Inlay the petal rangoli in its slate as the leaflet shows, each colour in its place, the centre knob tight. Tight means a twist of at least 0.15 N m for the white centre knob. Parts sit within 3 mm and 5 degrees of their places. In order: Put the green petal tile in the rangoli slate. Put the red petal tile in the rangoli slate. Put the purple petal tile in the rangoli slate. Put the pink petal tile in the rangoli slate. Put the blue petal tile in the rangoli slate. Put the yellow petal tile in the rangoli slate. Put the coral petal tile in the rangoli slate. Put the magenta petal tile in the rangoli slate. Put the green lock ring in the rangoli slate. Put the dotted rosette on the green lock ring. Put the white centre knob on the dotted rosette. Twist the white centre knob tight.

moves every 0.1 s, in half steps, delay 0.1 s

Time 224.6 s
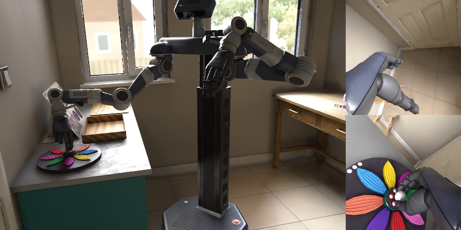C516 R378618549500600499543500410021t515528625i524564626m507564626r490540566l479539559e435576592 L535550496500600500562500578096t515512623i521394624m504394625r487393622l472396602e619539518

Rt501510496i499499498m499498497r500500497l501501498
Rt501513497i499496499m499496498l501501497
R500498502500506500500t502517495i499494499m500494498r500500497
R502496502500526500500t503525491i499489497m500489496r500500497l500500498
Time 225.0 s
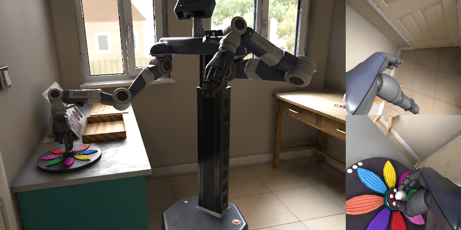C516 R378619550500600500542500409019t515531624i523565625m506565624r490540563l479540556e436577592 L535550497500600500562500578096t515512623i521394624m504394625r487393622l472396602e619539518

R502498500500548500500t503526490i499488496m500488495r500500497l500500498e546532480
R502498500500568502500t503528489i498485495m499486494r500500497l500501498
R502498500500580502500r500501497l501501498
R502498500500584500500l500501498
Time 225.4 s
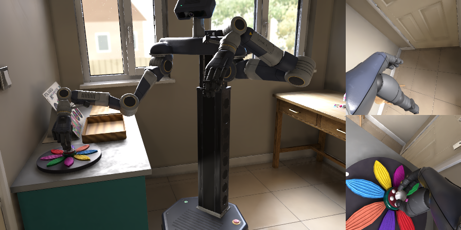C516 R378619549499600500496500400017t514531624i524563625m505563624r490540560l479540554e448586588 L535550497500600500562500578096t515512623i521394624m504394625r487393622l472396602e619539518

R500498500500586500500t504529488i498487496m500487495r500501497l500501498
R500498500500586500500e571526485
R500498500500586500500
R500498500500586500500t505529488r500501499l500500499
